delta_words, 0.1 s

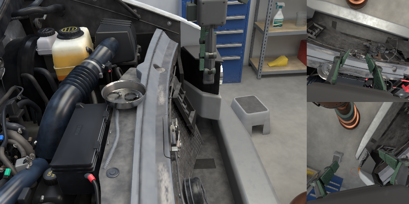R 506 156 1174, 0 100 0, -71 0 -70, 138. L 115 308 629, 0 100 0, -1 0 -100, 64. Camera 1575, -3 53 84, 100 6 0

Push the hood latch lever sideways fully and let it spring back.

R left 1 down 1 tipaway 0 L right 13 up 9 tipright 1 open 35
